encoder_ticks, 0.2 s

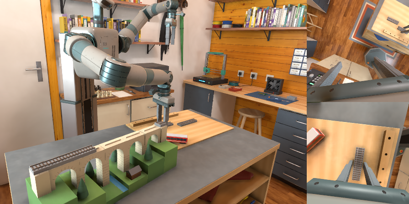R joints 78 35 -96 112 -105 81 23, 524 -133 20, 1 0 -100, -82 57 -1, 43. L joints -5 124 30 119 -50 92 -140, 388 401 435, 0 0 -100, 0 -100 0, 128. Torso joints 780. Base. Camera 835 -1153 470, -32 90 -29, 94 35 4
2931,2449,953,3324,857,2972,2312,43,1990,3454,2391,3400,1482,3097,457,128,780,0,0,2048

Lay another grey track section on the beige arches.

2932,2448,953,3324,857,2973,2313,3,1990,3454,2391,3400,1482,3097,457,128,780,0,0,2048
